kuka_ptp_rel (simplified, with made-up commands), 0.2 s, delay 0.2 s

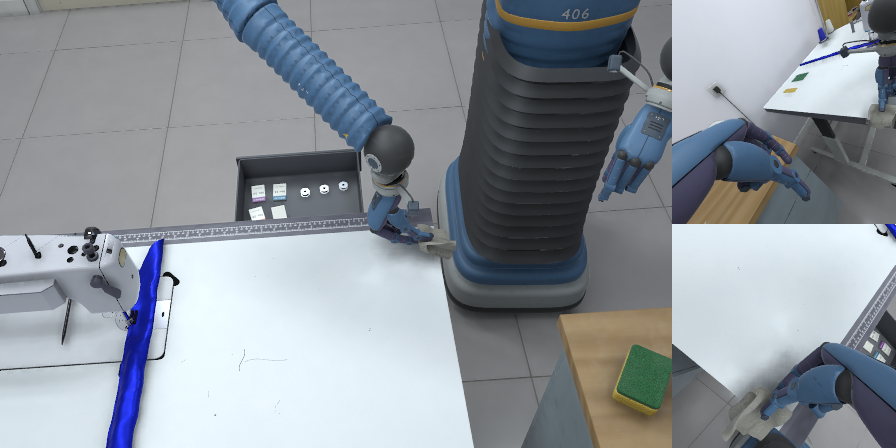R joints -41 114 35 123 95 -65 135, 578 -350 128, -2 63 -78, 5 -77 -63, 2, tips 16 22 145, 16 40 141, 6 38 70, -9 36 57. L joints 104 38 -85 127 63 -69 73, 601 -40 300, 0 -19 -98, -90 42 -8, 20, tips 16 -16 145, 15 -67 143, 6 -35 78, -9 -31 71. Torso joints 234. Camera 1383 -430 1148, -64 -6 -77, -3 100 -5

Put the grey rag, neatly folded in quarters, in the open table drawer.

R: PTP_REL {A1 0.90, A2 -1.44, A3 -0.70, A4 -0.90, A5 0.00, A6 -0.84, A7 -2.06}
R: GRIP(0.0)
L: GRIP(20.4)
